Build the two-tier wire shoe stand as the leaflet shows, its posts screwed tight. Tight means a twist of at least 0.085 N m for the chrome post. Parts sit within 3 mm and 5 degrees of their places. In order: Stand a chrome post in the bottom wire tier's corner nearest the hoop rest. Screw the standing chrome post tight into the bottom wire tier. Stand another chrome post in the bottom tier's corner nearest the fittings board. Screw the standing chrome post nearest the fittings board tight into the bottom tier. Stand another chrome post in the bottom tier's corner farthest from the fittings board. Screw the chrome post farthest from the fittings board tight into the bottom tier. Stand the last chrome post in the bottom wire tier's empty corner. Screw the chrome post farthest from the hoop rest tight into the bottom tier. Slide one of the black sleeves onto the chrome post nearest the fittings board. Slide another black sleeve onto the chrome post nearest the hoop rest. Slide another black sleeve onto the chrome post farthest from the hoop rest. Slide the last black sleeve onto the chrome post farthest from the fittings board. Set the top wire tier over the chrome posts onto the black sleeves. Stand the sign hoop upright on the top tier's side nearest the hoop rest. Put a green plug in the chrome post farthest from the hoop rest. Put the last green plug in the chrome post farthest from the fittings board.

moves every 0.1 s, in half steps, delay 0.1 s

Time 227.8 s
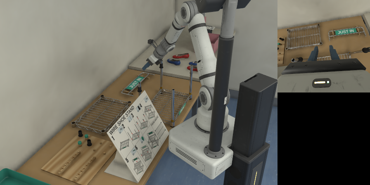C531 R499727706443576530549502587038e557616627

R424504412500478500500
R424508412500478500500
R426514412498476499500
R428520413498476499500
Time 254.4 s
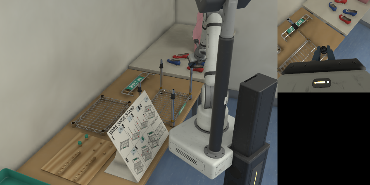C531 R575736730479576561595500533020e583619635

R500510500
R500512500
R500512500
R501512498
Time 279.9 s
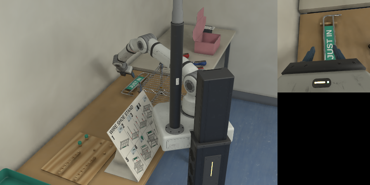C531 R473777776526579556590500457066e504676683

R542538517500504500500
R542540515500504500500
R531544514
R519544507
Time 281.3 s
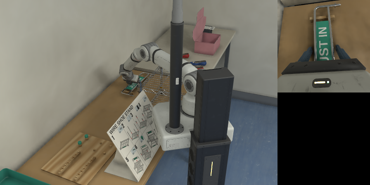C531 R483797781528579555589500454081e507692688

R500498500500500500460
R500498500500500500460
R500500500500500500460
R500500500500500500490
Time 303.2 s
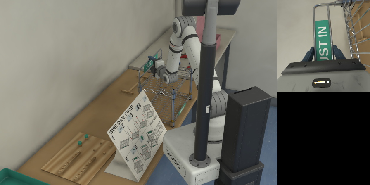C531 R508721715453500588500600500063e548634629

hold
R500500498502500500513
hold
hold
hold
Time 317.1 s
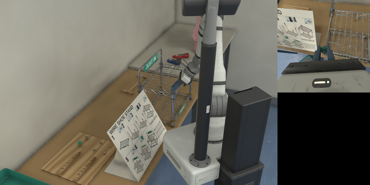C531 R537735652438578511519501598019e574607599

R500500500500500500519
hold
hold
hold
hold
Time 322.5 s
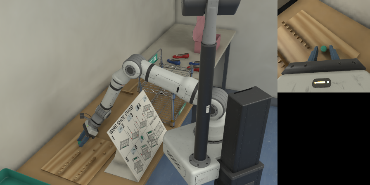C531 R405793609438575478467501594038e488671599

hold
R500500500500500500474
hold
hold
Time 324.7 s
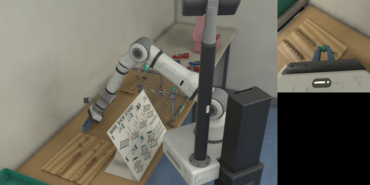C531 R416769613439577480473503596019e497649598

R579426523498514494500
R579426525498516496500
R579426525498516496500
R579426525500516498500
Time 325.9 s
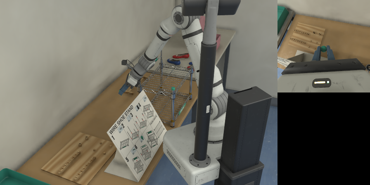C531 R467724634437578505513504599019e544608588

R590462557504528500500
R590468561504530500500
R590474563502530500500
R590478567500530500500
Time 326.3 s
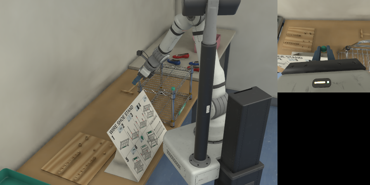C531 R487717646439577520533502594019e556603582

R593484571500530500500
R593492571500530500500
R591498573500532498500
R589502575500530498500
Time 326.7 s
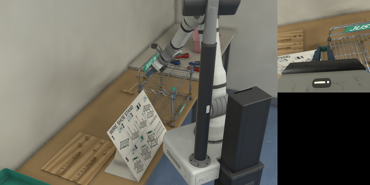C531 R506714661444577532553503585019e563601581

R587504575500528498500
R587506575500528498500
R587510575498528498500
R587510575500528500500
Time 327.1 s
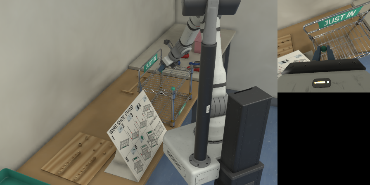C531 R525715677453578542569503572019e567602586

R589508575500526500500
R589508575500524500500
R587508575502524498500
R587508575502524498500
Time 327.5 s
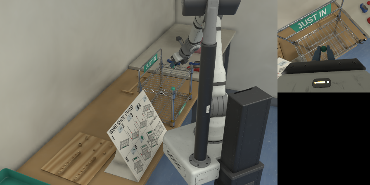C531 R544717693461578549581503558019e571605595

R587506573504522500500
R589506573504522500500
R589506573504522500500
R587510573504520500500
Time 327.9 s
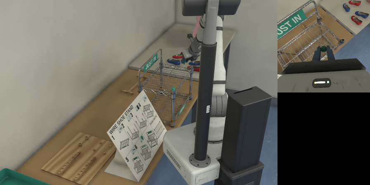C531 R562718708470577557590502544019e576610604

R578520565504516500500
R564532556504514500500
R537542533
R514542511502504498500
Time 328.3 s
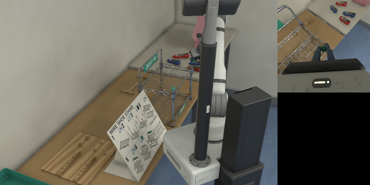C531 R577724721476575561594502534019e581616614

R502526502
hold
hold
R500500498
hold
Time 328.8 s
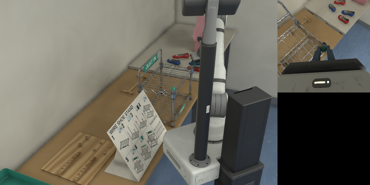C531 R578729722478575562594500533019e582619618

hold
R493502516
R487504532
R485508537
R489508530
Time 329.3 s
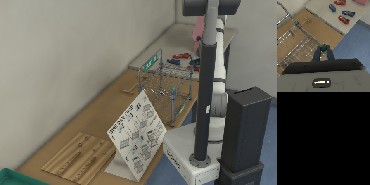C531 R577729725478575562594501533019e582621621

R495504516
hold
hold
hold
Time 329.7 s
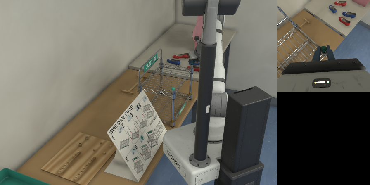C531 R575730729478575562594500533019e581624623

hold
R500500500
hold
R500502500
R500506500
R500510500
R500510500
R500510500
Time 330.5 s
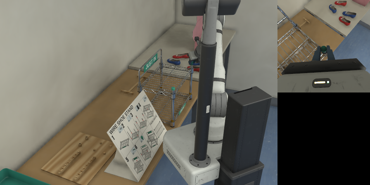C531 R575732729478575562594501533019e581624624

R500510500
R500510498
R500510498
R500510498
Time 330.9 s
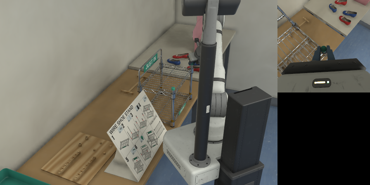C531 R575734729478575562594500533019e581625625

R500512500
R500512500
R500508498
hold
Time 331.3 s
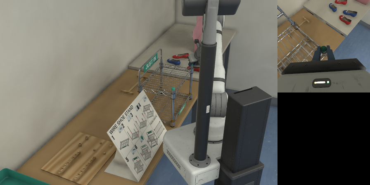C531 R575735729478575562594500533019e581626626

R500500500
hold
hold
hold
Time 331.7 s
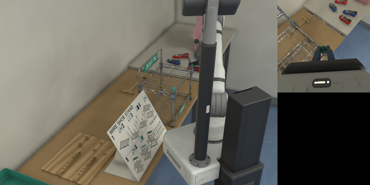C531 R575735729478575562594501533019e581626626

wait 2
R500500498500500500540
R500500498500500500540
R500500498500500500540
R500500500500500500540
R500500500500500500537
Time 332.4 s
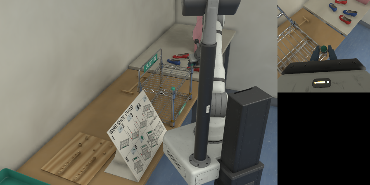C531 R575735729478575562594500533033e581626626

hold
hold
hold
hold
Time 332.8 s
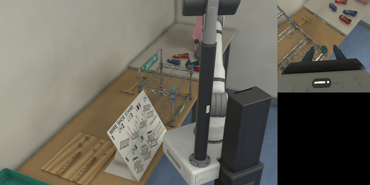C531 R575736729478575562594500533069e581626626

hold
R502488494
R505470484
R511452470
R515438459
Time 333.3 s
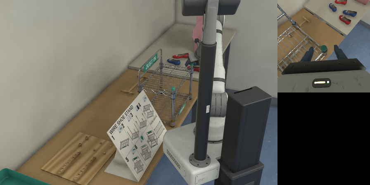C531 R576733728478575562594500533070e581624624

R518434451
R520432443
R522436437
R522440435
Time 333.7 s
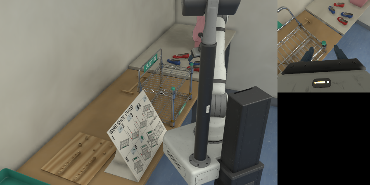C531 R579719718478575562594500533070e582614611

R520452445
R515464459
R509478476
R504490490
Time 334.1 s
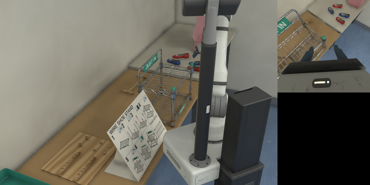C531 R584709706478575562594500533070e582607597

hold
hold
R500500500
hold
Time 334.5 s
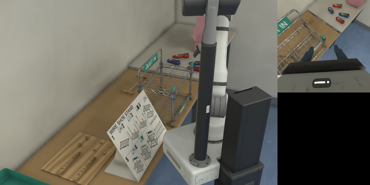C531 R584707705478575562594501533070e582606596

hold
hold
hold
hold
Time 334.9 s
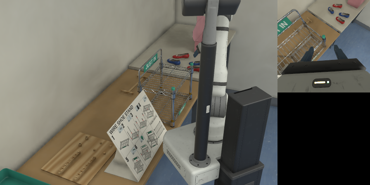C531 R584707705478575562594501533070e582606596

hold
hold
hold
hold
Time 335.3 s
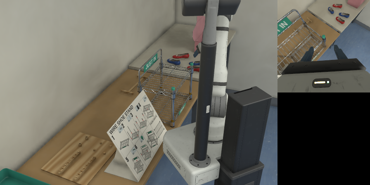C531 R584707705478575562594501533070e582606596

done
